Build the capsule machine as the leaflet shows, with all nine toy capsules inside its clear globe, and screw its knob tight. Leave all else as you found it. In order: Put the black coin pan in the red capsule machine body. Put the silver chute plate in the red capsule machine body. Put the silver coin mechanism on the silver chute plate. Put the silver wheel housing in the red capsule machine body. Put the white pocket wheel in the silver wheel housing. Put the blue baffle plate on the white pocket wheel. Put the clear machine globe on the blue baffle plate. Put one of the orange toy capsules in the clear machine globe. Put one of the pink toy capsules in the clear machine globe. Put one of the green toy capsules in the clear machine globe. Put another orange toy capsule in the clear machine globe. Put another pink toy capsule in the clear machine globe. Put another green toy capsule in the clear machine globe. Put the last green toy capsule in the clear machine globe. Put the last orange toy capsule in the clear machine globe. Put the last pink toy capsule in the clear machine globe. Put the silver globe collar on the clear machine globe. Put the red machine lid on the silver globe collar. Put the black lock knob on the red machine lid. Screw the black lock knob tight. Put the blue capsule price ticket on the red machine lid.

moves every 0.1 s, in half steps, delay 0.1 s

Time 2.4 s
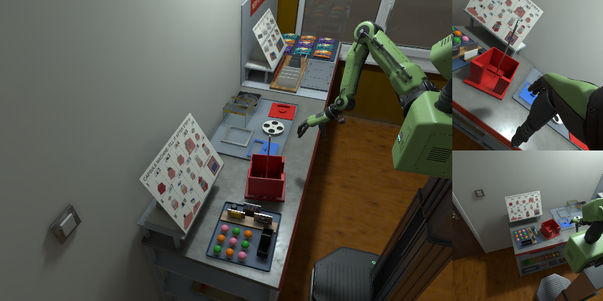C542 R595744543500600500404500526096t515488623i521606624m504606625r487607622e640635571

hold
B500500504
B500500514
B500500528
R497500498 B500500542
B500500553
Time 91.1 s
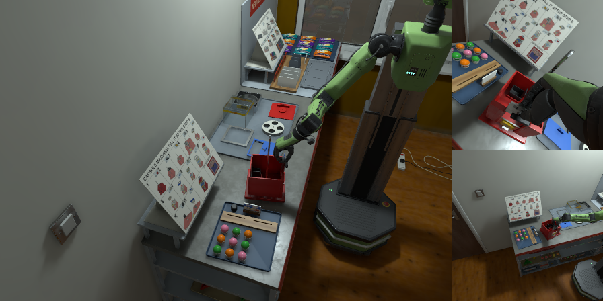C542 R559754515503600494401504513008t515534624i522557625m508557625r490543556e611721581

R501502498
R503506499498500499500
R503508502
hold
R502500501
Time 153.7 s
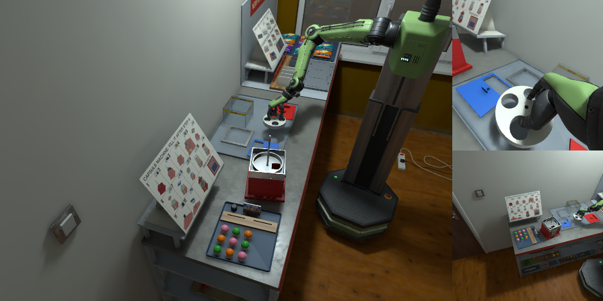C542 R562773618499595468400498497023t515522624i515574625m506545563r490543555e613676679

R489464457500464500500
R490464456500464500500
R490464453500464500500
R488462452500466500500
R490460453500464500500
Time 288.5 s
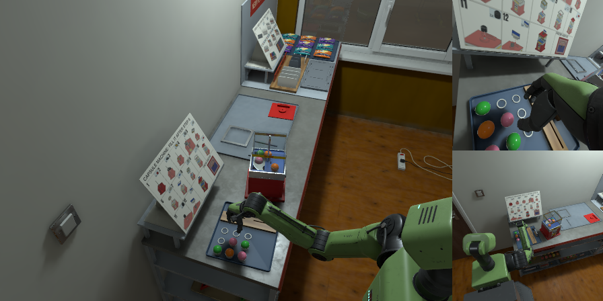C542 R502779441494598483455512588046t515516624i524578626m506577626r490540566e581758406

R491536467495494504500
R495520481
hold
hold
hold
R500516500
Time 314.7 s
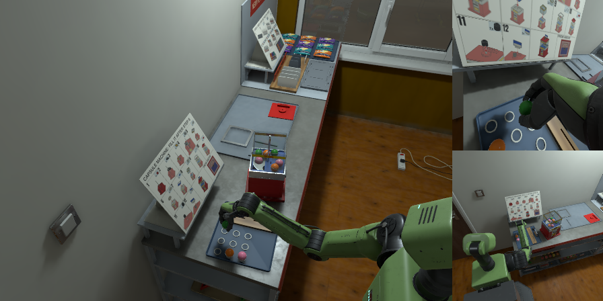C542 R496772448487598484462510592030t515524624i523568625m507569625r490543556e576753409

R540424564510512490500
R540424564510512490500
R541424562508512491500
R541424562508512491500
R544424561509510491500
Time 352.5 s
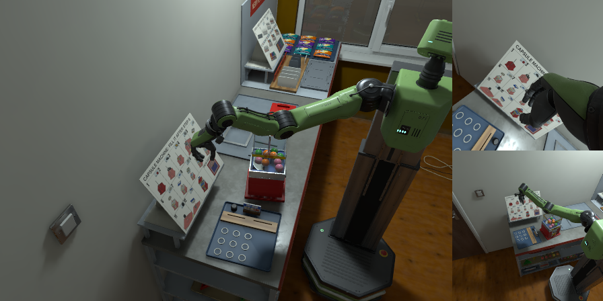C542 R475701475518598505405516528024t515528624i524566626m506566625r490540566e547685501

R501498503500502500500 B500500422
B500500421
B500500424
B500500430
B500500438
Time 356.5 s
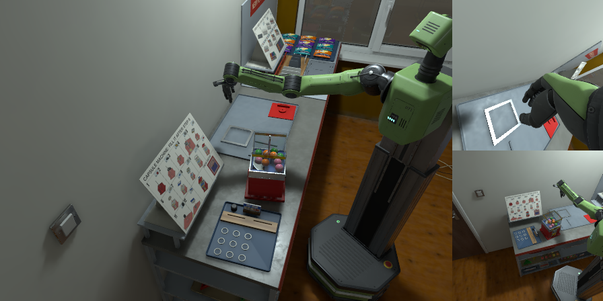C542 R500728601515599499481504598024t515528624i524566626m506566625r490540566e571694573

R532550557510534503500
R533550555511534504500
R535550556511532504500
R538550555510532506500
R537548553510532506500
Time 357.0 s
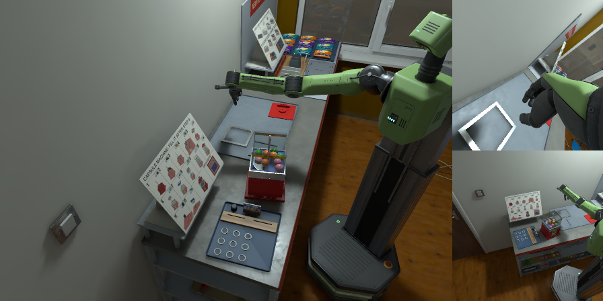C542 R508742617511599504511495599024t515528624i524566626m506566625r490540566e574697577

R535542547510528506500
R532536541509524505500
R528528532507520504500
R521520523505514503500
R512510511503508502500
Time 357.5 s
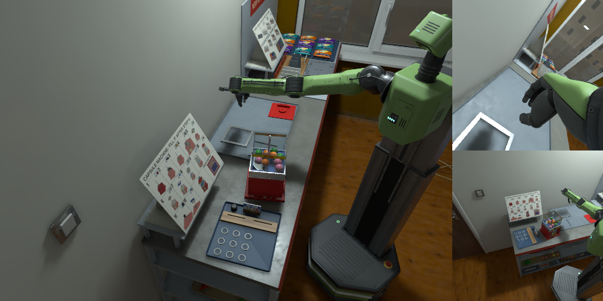C542 R517751628508599509534488593024t515528624i524566626m506566625r490540566e575698578

R503504502
hold
hold
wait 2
R500502500
R500512500e500512500
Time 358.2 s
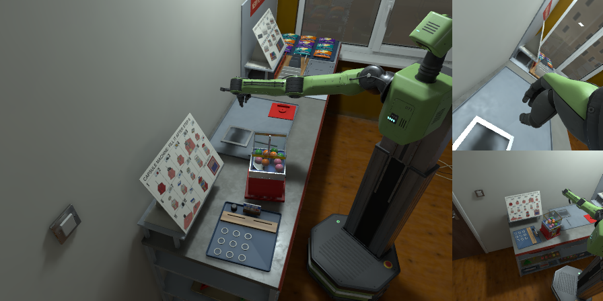C542 R517753629508599510536488593024t515528624i524566626m506566625r490540566e576698578

R500526500e500526500
R500538500e500538500
R500548500e499544497
R500554500e499548497
R500552500e499548497
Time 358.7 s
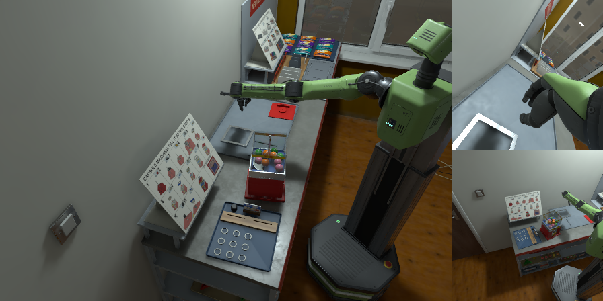C542 R517762629508599510536488593024t515528624i524566626m506566625r490540566e576708578

R500546500e500546500
R498546499e500546500
R498548499e500546500
R500548500e500546500
R500546500e500546500
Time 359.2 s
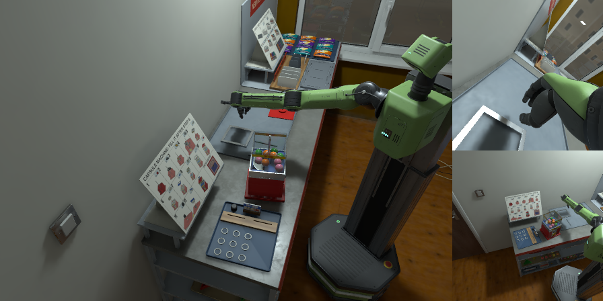C542 R517775629507599510536488593024t515528624i524566626m506566625r490540566e576720578

R500546500e500546500
R500544500e500544500
R500542500e500544500
R498536499e499542502
R498524499e499534502
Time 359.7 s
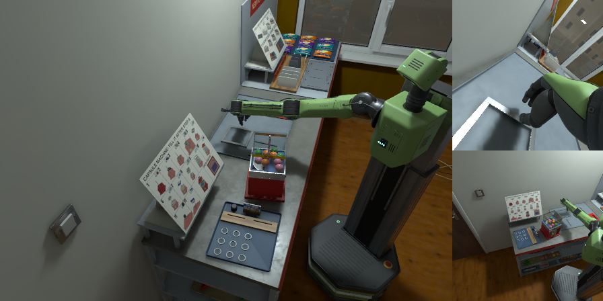C542 R518787629508599510536488593024t515528624i524566626m506566625r490540566e576732578

R500510500
hold
hold
hold
hold
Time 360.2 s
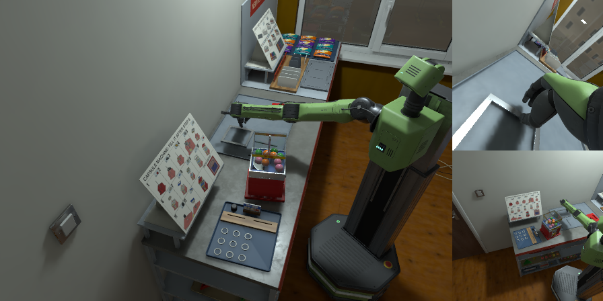C542 R517789629508599510536488593024t515528624i524566626m506566625r490540566e576734578

R500502500
R500508500e500508500
R500520500e500520500
R500526500e500526500
R500520500e500520500
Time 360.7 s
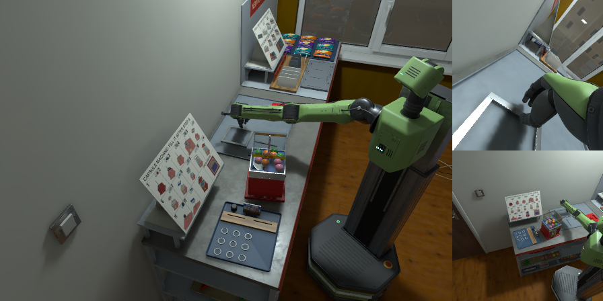C542 R517792629508599510536488593024t515528624i524566626m506566625r490540566e576738578

hold
hold
hold
hold
hold
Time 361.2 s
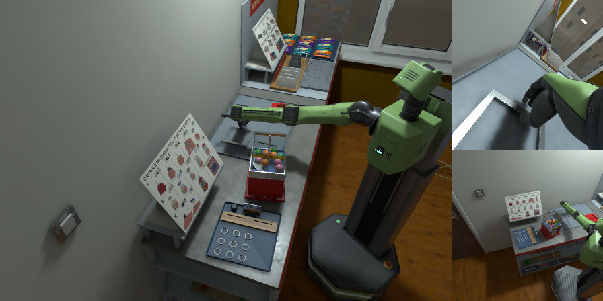C542 R517794629508599510536488593024t515528624i524566626m506566625r490540566e576739578

R498502499
R495502502501500503500
R492502502502498505500
R491502504502498505500
R494506503502498505500
R497510501
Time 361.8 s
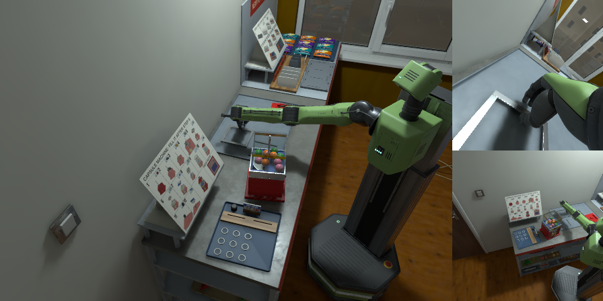C542 R516794630504599511535488593024t515528624i524566626m506566625r490540566e576739578

R498512499501500503500
R498512499
R500512500
R500512500500498500500
R500510500
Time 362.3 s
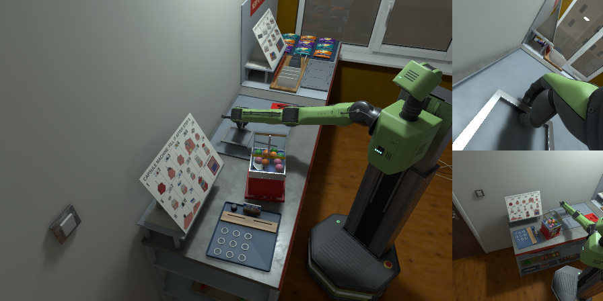C542 R515797630502599511535489593024t515528624i524566626m506566625r490540566e576740577

R500514500500500500500
R499502502t500499501
hold
Rt501498501
hold
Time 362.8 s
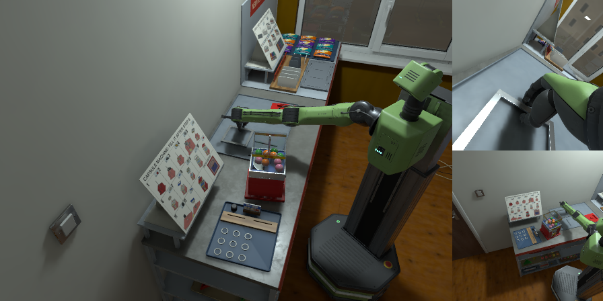C542 R515797630502599511535489593024t514528624i524566626m506566625r490540566e575740577

hold
hold
Rt501505500i500494500m500495500
Rt501506500
Ri500494500m500495500
Rt501507500i500496500m500495500
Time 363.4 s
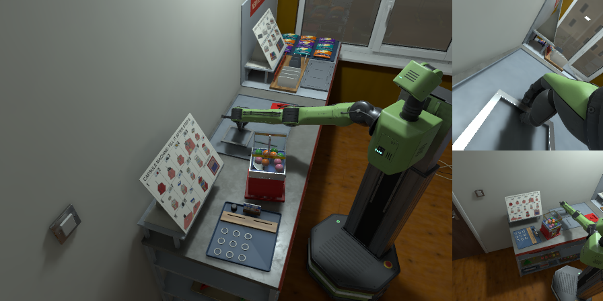C542 R515797630502599511535489593017t515530625i524562626m506562625r490540566e575740577

Rt500507500i499500500m500495500
Rt500508499m500494499
R502504501t501506498i500497499m500498499
Rt501513495i499492498m500495497r500500498
Rt502520493i499489497m499491496r500500497
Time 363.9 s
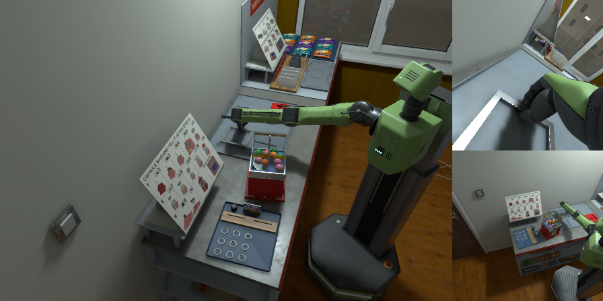C542 R515797630502599511535489593010t515533625i524559625m506559626r490540566e575740577

Rt503523491i498490496m499490495r500500497
Rr500500497
Rr500500497
Rt502522492r500500497
hold
Rr500501497
R502498501
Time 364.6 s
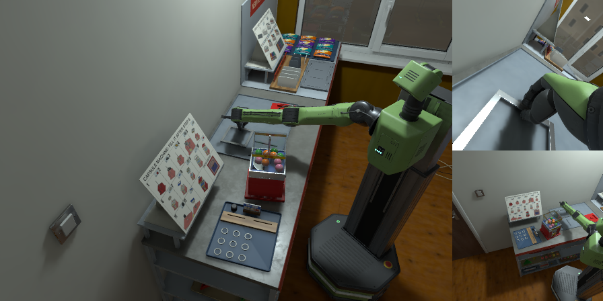C542 R515797630502599511535489593009t515534624i523558625m506558625r490541560e576740577

R502486501e502488501
R500470500r500501498e502472501
R501460498e500462500
R501464498e501464498
R501478498e500476500
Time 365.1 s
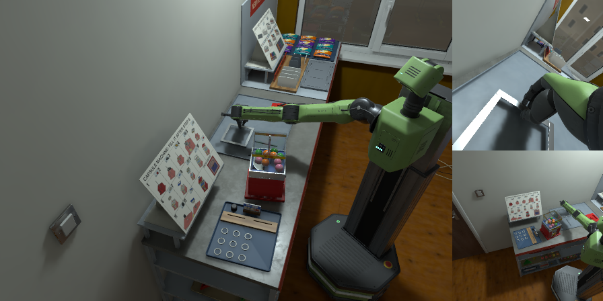C542 R515791630502599511535488593009t515534625i523558625m506558625r490542556e576733578

R500492500
hold
hold
hold
hold
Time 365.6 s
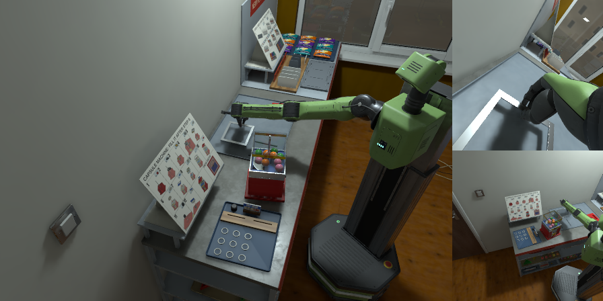C542 R515789630502599511535488593009t515534625i523558625m506557625r490542556e576732577

R500494500
R500482500e500484500
R500468500e500468500
R501454498e500458500
R501444498e501454503
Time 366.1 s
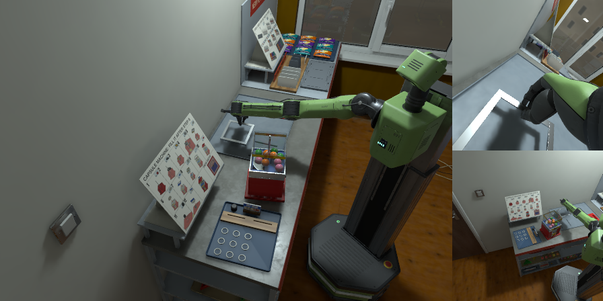C542 R515785630502599512535488593009t515534625i523558625m506557625r490542556e576727578

R501444498e501454503
R500450500e500454500
R503458499e500456500
R503456499e500456500
R501454498e500454500
